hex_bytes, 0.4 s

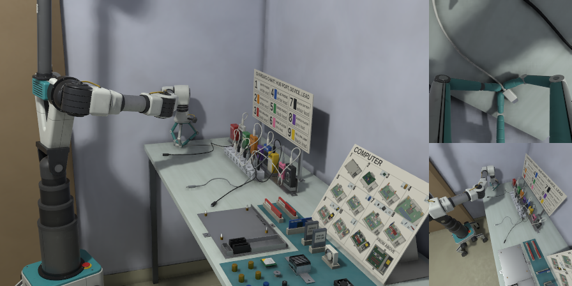R -150 816 2385, 0 100 0, -94 0 -35, 9, tips 0 -5 167, 12 6 168, -12 7 168. Base. Camera 796, 0 31 95, 100 -1 0

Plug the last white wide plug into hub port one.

80A8007FD800800800FD08008247E87D67E37EA8297DD7EC800800800
